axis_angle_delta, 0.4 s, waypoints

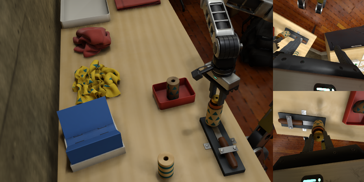R 428 -118 153, 0 0 -100, 4 -100 0, 30. L 306 153 352, 0 0 -100, 0 100 0, 110. Base. Camera 917 348 846, -28 -65 -71, -88 46 -7

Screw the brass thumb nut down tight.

right position: 0.0 0.0 0.0; rotation: 0.01 0.00 -1.00 49.7; gripper: 0.0
left position: 0.0 0.0 0.0
base: 0.0 0.0 0.0
